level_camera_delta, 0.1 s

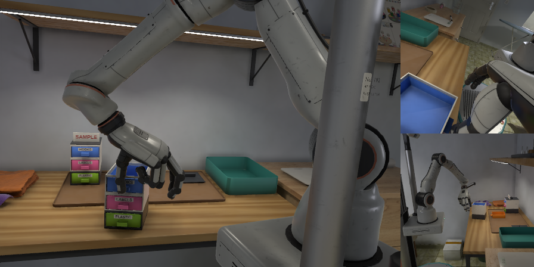R -119 288 782, -2 97 24, 100 0 6, 108, tips 21 2 177, 34 131 178, 9 131 178, -14 57 94, -30 55 85. Base. Camera 421, 1 17 99, 100 -7 0

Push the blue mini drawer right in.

R513485500498492499479t500512500i500488500m500488500r500500500l500500500 B500500500
